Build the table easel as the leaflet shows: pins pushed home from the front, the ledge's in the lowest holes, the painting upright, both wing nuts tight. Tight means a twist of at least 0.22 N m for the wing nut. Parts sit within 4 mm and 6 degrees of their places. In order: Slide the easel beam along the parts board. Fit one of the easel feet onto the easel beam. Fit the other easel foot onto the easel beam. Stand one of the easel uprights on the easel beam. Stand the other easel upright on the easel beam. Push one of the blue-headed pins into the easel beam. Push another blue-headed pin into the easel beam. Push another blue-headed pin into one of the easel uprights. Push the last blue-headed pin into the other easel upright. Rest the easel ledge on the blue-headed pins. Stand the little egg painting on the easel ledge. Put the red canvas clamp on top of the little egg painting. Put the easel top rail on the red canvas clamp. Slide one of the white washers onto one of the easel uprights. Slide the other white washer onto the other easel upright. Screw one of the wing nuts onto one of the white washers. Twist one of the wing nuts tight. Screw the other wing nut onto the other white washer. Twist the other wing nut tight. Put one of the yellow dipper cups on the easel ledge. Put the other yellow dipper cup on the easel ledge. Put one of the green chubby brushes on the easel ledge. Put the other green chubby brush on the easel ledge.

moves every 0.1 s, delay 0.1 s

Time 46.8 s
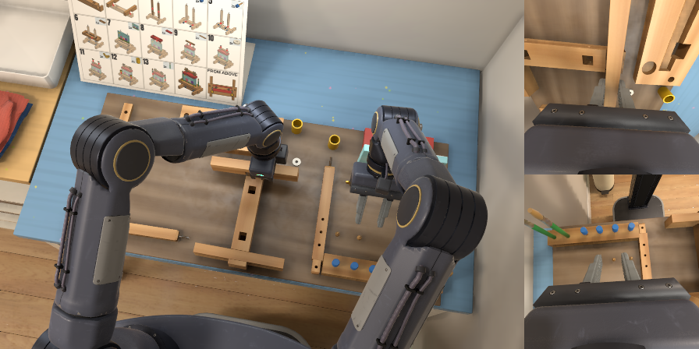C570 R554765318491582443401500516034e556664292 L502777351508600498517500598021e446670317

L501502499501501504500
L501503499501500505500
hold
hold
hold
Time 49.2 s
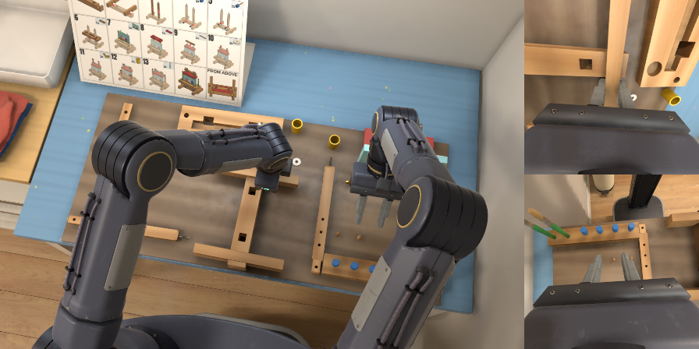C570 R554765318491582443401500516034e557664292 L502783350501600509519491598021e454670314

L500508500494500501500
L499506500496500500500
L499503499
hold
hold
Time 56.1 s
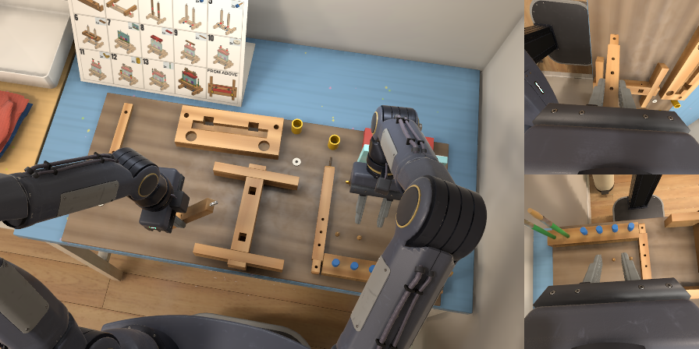C570 R553765318491582443401500516034e556665292 L460753317524597496517499599023e407639283

L537492495496501480500
L537495495496500480500
L537499494496500480500
L532502494496501482500
L526503495497501485500
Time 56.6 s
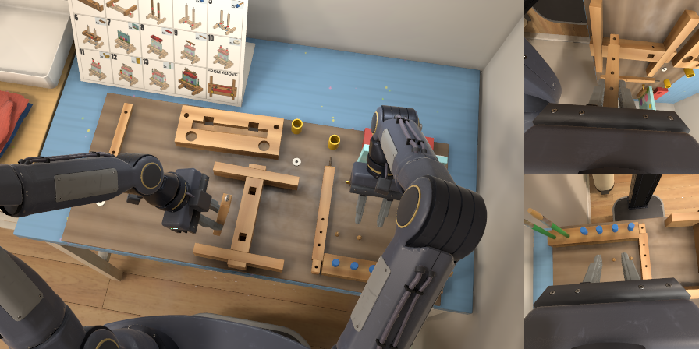C570 R553765318491582443401500516034e556665292 L479751315555583490518500598023e400646290

L517502496498500489500
L507501497
hold
L500500499
hold
L502499500
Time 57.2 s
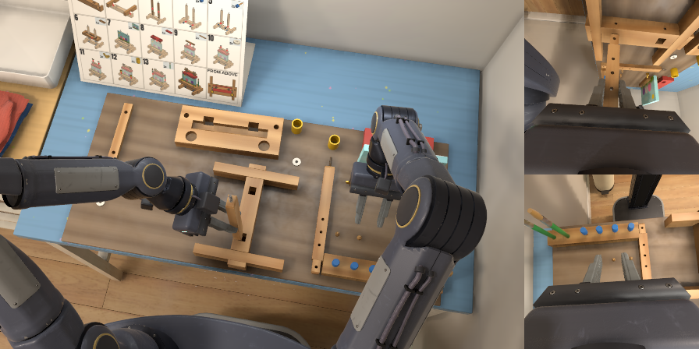C570 R553764318491582443401500516034e556664292 L485752314565575488519500598023e395654298

L505499499
L506500499
hold
L500501499
L499505499
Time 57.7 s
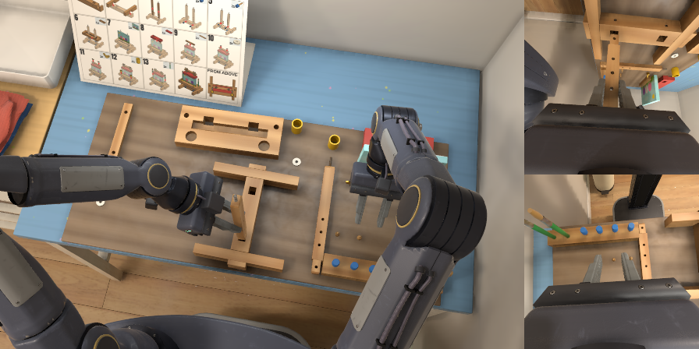C570 R553765318491582443401500516034e556665292 L487752315565575488519500598023e396654299

L499508499
L500508499
L500506499
hold
hold
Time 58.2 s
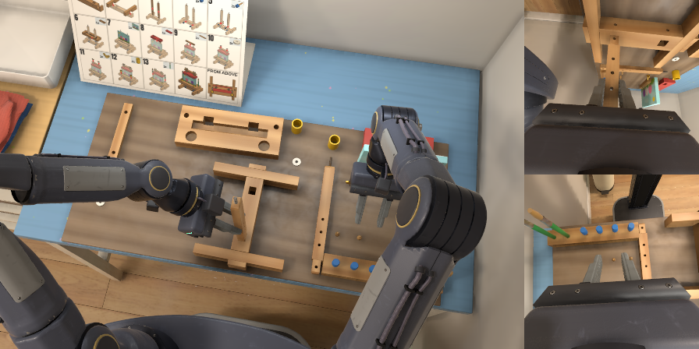C570 R553765318491582443401500516034e556665292 L487755314565575488519500598023e396657302

L500499499501500500500
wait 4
L500499500
hold
hold
hold
L500507499
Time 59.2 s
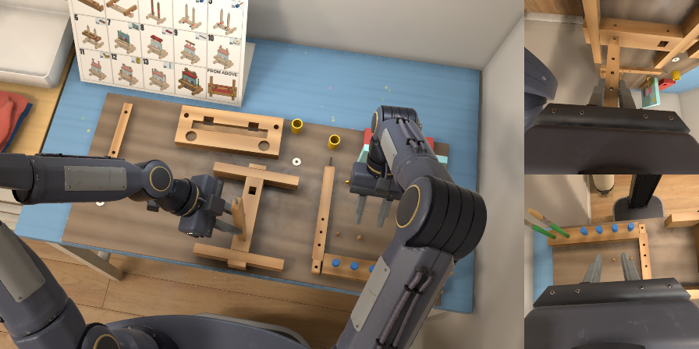C570 R553765318491582443401500516034e556665292 L487755314565575488519500598023e397656302

L500513499
L500515499
L500511499
L500506499
hold
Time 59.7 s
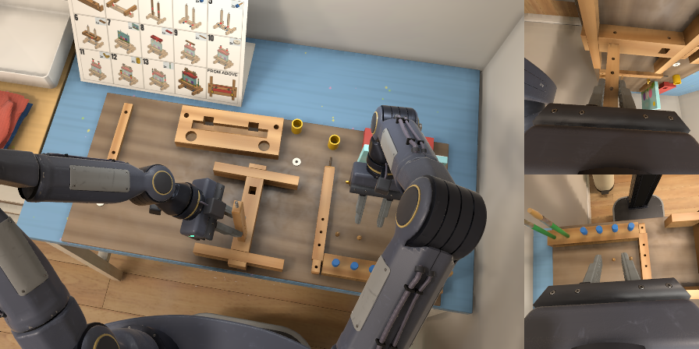C570 R553765318491582443401500516034e556665292 L487761314565575488519500598023e397660306

hold
L500501499500500500537
hold
hold
hold
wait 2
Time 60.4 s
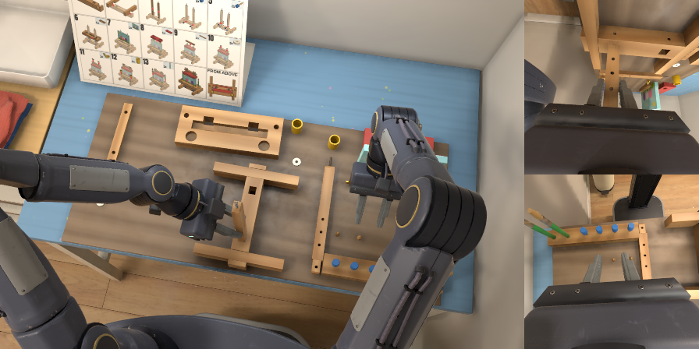C570 R553765318491582443401500516034e556665292 L487761315565575488519500598035e396661306

hold
hold
R492502500 L495494500
R479506500 L486484502
R465511500 L479480503501500504500
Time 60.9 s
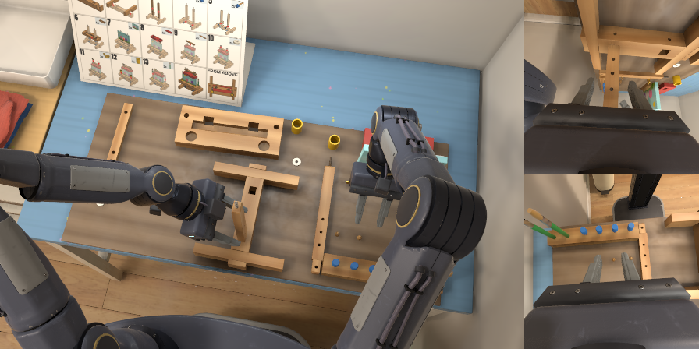C570 R553765318491582443401500516034e556665292 L487761314565575488519500598060e396661305

R458513500 L477486502502500510500
R459514500 L476494501503500515500
R466512500 L474501501503500517500
R476508500 L471505500503500518500
L471508499503500517500
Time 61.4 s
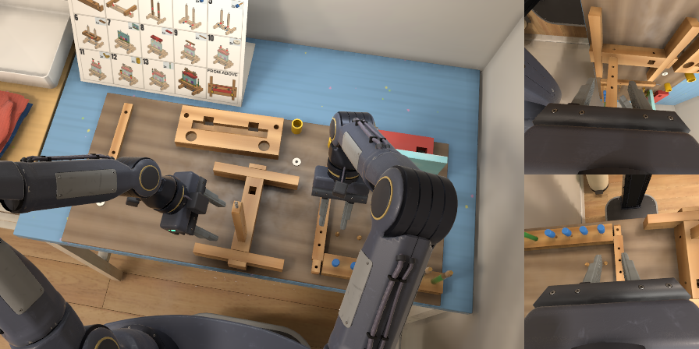C570 R534771318491582443401500516034e548667297 L474756316550586491519500598060e400647293

R498500500 L471510498504500518500
L469513497504500519500
L470514497504500518500
L469514498504500518500
R500499499 L473512498503500517500
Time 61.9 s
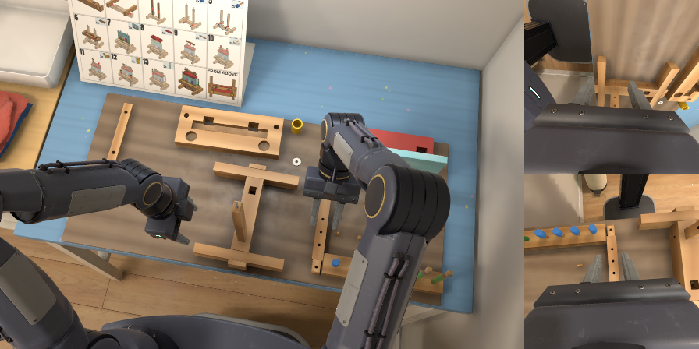C570 R531772319491582443401500516034e547668298 L459762315521598496519500598060e411641288

L477509498503500515500
L485506498502500510500
L493503498501500505500
hold
L500499499
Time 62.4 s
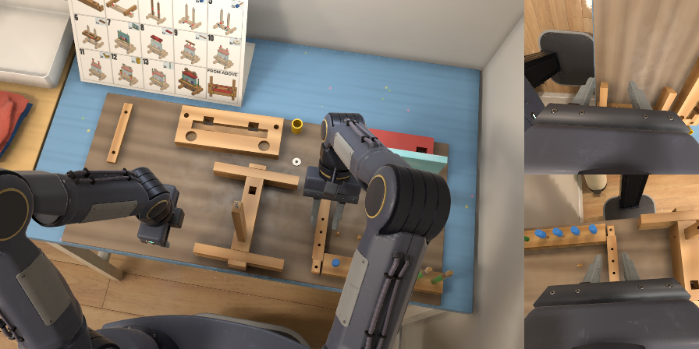C570 R531772319491582443401500516034e547668298 L449766315500600500519500598060e420639288

hold
R500506498
R499518496
R499528494
R499532493
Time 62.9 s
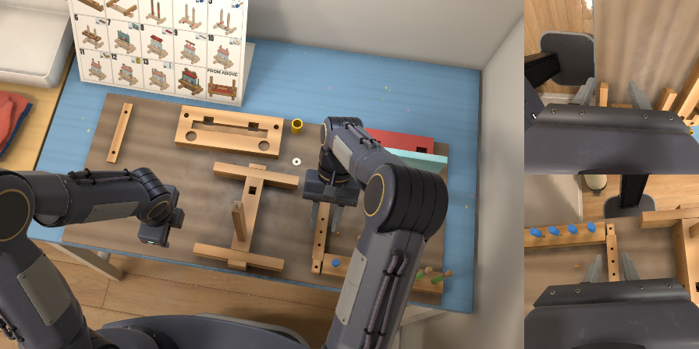C570 R531777318491582443401500516034e547670299 L449766315500600500519500598060e420639288

R499528494
R499523495
R499514497
R500506498
hold
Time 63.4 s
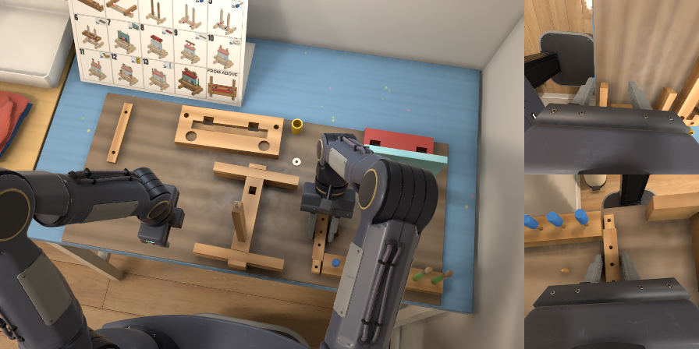C570 R530789316491582443401500516034e547678304 L449766315500600500519500598060e420639288

hold
hold
R499499499500500500466
hold
hold
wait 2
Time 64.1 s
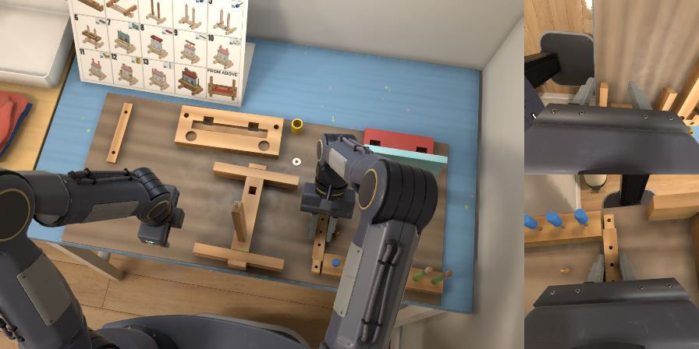C570 R530789316491582443401500516024e547678304 L449766315500600500519500598060e420639288

hold
R498493501501499500500
R494482503503498500500
R492476505506494499500
R492480506510490499500
R493485507513487499500
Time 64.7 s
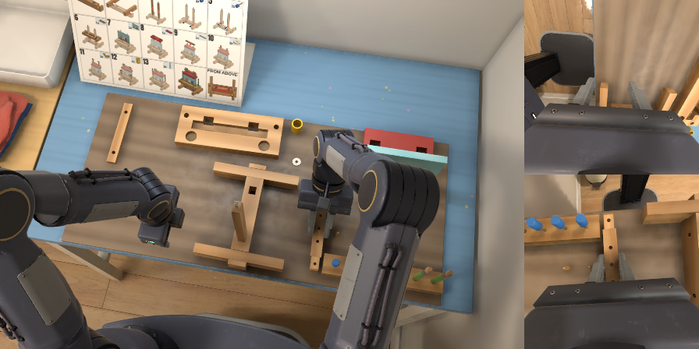C570 R529785317492583446401500514023e545672301 L449766315500600500519500598060e420639288

R493487507514486500500
R493487507515486500500
R493486507515486501500
R492486508515486502500
R492486508514486503500e504483484
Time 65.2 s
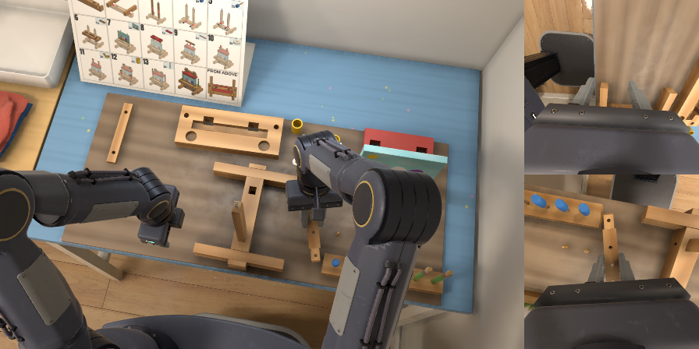C570 R525776321504595469401500488023e541660294 L449766315500600500519500598060e420639288

R492486508514486503500
R492486507514486504500
R490485508514486505500
R490485508513486506500
R490485508513485506500
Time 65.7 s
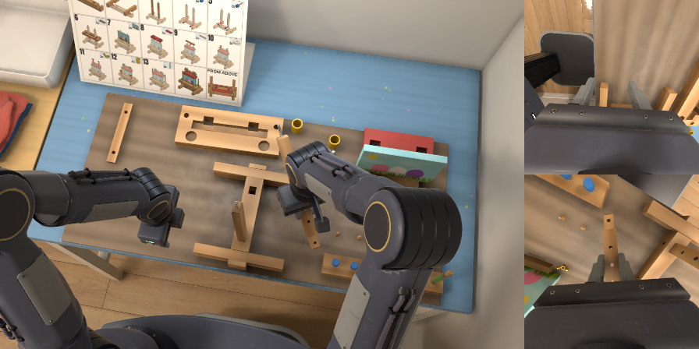C570 R520769325502600494407500463023e544651285 L449766315500600500519500598060e420639288

R490486507513486507500
R488486508513486508500
R488487508512486508500
R487487509512486509500
R487488508511486509500
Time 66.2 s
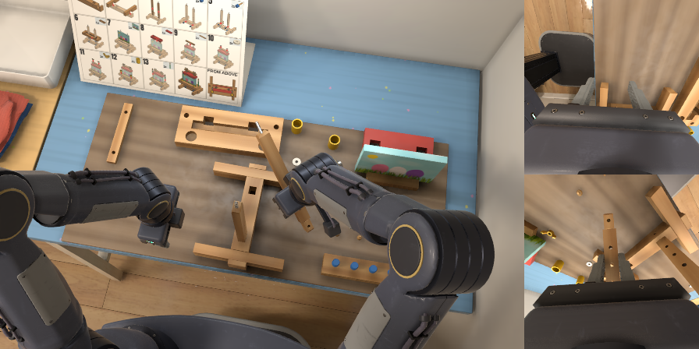C570 R515762330488598516420500440023e550647277 L449766315500600500519500598060e420639288

R486489508511486510500
R485490509511486511500
R484492509510486511500
R483495508509486512500
R483497508508486512500
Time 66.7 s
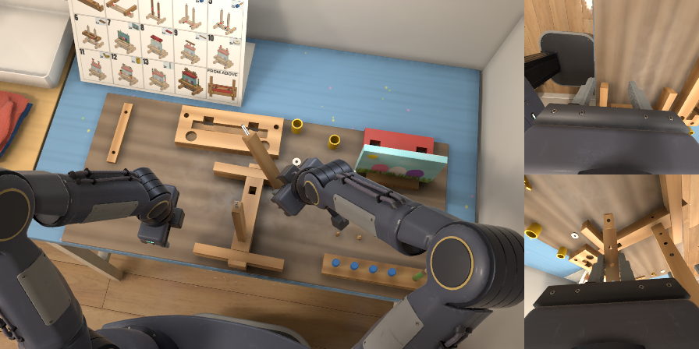C570 R508758334467590527436500423023e563651274 L449766315500600500519500598060e420639288

R483498508508486513500
R483499507507486513500
R484501506506486513500
R484503506506486514500
R485504505506486514500
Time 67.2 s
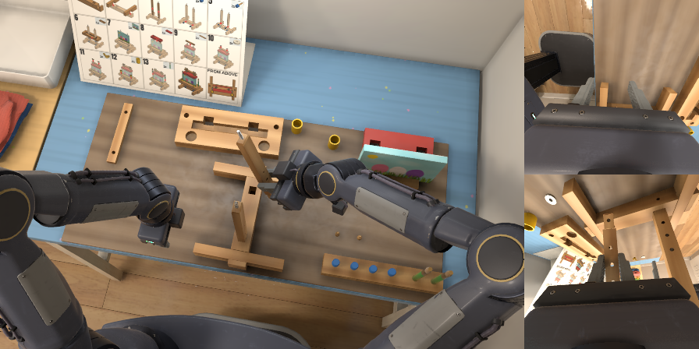C570 R498757339439575526460500408023e581670278 L449766315500600500519500598060e420639288

R486504504505486514500
R489502503503488512500
R492501501502492509500
hold
hold
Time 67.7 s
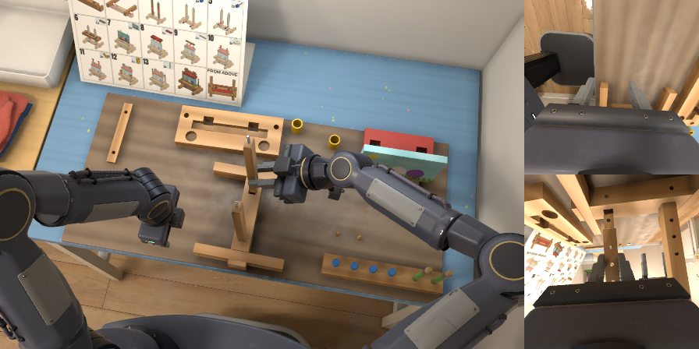C570 R492759342420558516481500402023e592698281 L449766315500600500519500598060e420639288

hold
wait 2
R499500499
R498500499
hold
hold
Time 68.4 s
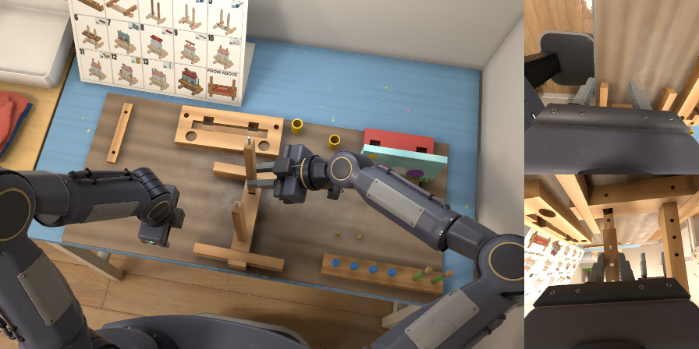C570 R492759341420557515481500402023e592699281 L449766315500600500519500598060e420639288

hold
R500504499500499500500
R500508500
R500509500
R500507500
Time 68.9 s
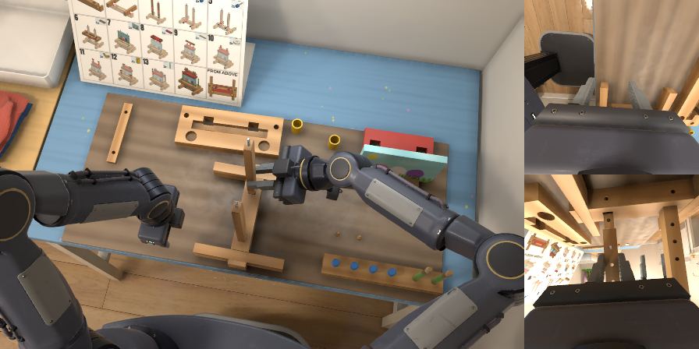C570 R492761342419557515482500402023e592700282 L449766315500600500519500598060e420639288

R500504499
hold
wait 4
R500498499
hold
hold
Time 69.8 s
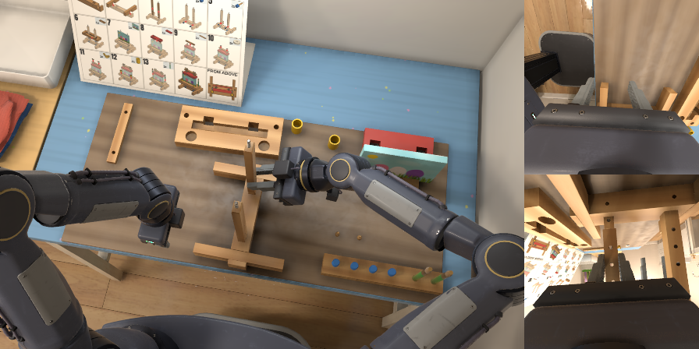C570 R492763342419557515482500402023e592702282 L449766315500600500519500598060e420639288

hold
R500507499
R500514499
R500515499
R500511499
R500506499
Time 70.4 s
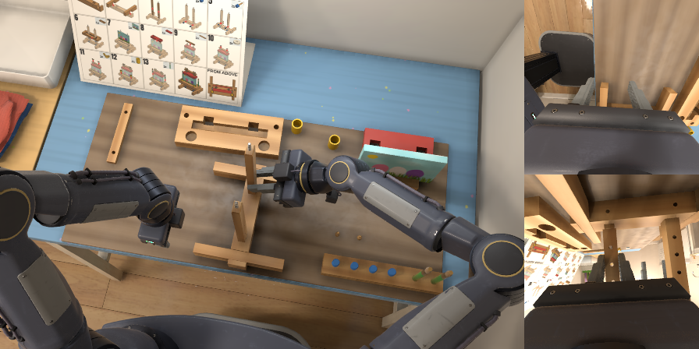C570 R492767342419557515482500402023e592705282 L449766315500600500519500598060e420639288

hold
hold
R500500499500500500514 L500500499500500500540
R500500499500500499511 L500500499500500500540
L500500499500500500540
L500499499500500500540
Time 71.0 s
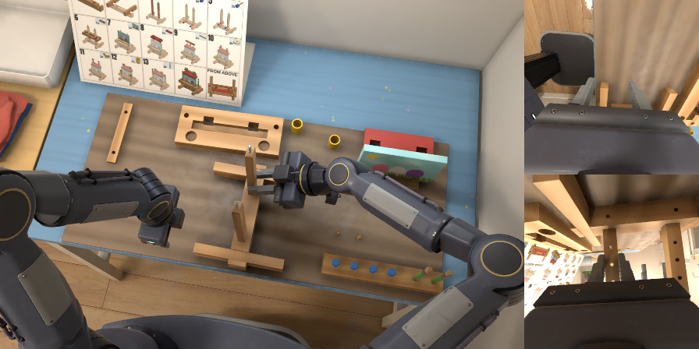C570 R492769341419557515482500402023e592706283 L449766315500600500519500598060e420639288

L500499499500500500540
L499499500500500500533
hold
hold
hold
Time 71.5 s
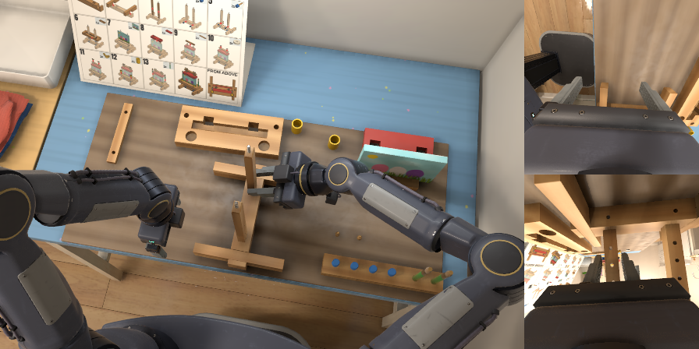C570 R492769341420558515482500402034e592705283 L449766315500600500519500598110e420639288

hold
R506495498 L507503504500500496500
R517487496 L520509514499500491500
R524485493499500496500 L533514524497500486500
R522491490498500488500 L541516530496500482500
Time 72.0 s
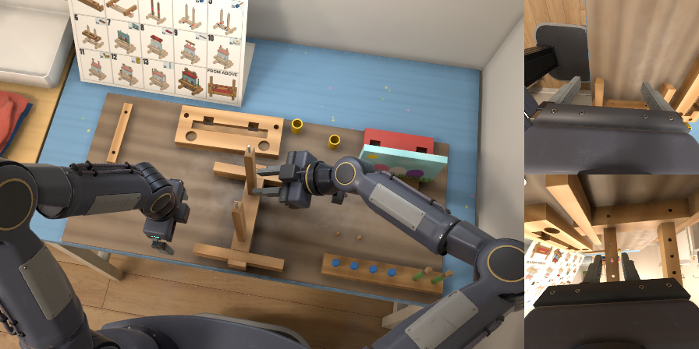C570 R497766341420558515482500402034e593704280 L454768319508600499519500598110e419641291

R517496487497500483500 L543520529497500480500
R516498485496500480500 L543527524497500480500
R518500484496499480500 L538530513497500482500
R519499484496499481500 L531529504497499484500
R519499483496500480500 L521522499498499488500
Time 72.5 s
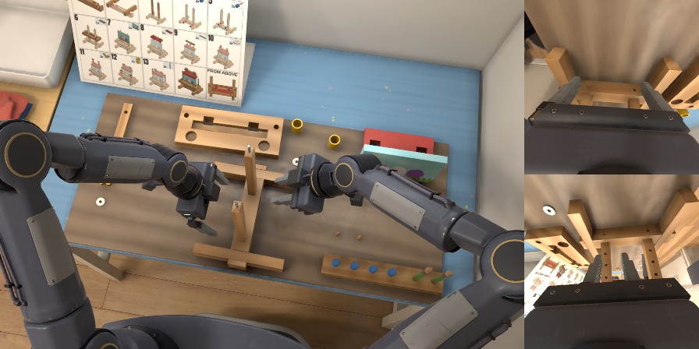C570 R507764334442581510482500402034e588680278 L475781330539592492519501598110e412661312

R518499483496500480500 L509510498500500494500
R518499482497499480500
R519499482496499480500
R519498483496500480500e476477500
R518498483496500480500e477481500
